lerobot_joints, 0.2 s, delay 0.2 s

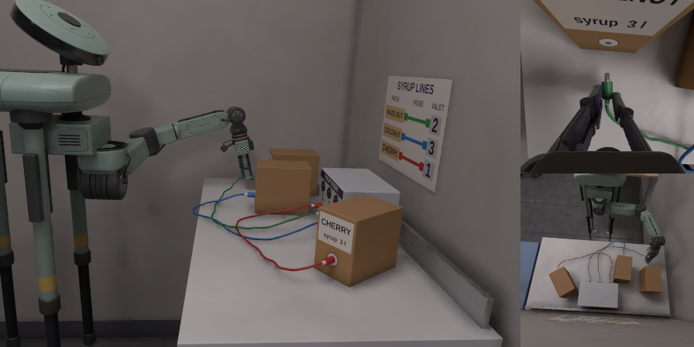R joints -86 97 75 76 -95 -93 7, 673 444 70, 22 0 -98, 4 -100 1, 17. Torso joints 602. Base. Camera 542 -1194 500, 11 96 -25, 99 -10 5
{"j1.pos": -86.3, "j2.pos": 96.6, "j3.pos": 75.4, "j4.pos": 75.7, "j5.pos": -95.2, "j6.pos": -93.1, "j7.pos": 6.5, "grip.pos": 14, "t1.pos": 602.0, "forward.pos": 0.0, "left.pos": 0.0, "turn_left.pos": 0.0}

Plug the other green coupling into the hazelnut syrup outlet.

{"j1.pos": -82.0, "j2.pos": 96.0, "j3.pos": 75.8, "j4.pos": 70.2, "j5.pos": -93.9, "j6.pos": -92.6, "j7.pos": 12.0, "grip.pos": 0, "t1.pos": 601.8, "forward.pos": 0.2, "left.pos": 0.0, "turn_left.pos": 0.0}
